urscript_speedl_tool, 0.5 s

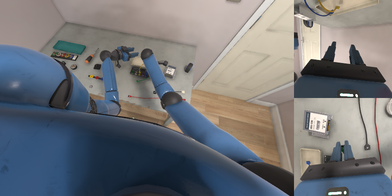R 95 672 473, 42 91 -1, -3 0 -100, 13. L -91 577 617, 71 39 60, -61 -9 79, 44. Camera 761, 0 92 39, 100 0 0

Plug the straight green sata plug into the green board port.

speedl(in_tool([0.024, 0.000, -0.051, 0.00, 0.00, 0.00]), a=5) # right
rq_move(255) # right
speedl(in_tool([-0.052, 0.005, -0.022, 0.00, 0.00, 0.00]), a=5) # left
rq_move(136) # left
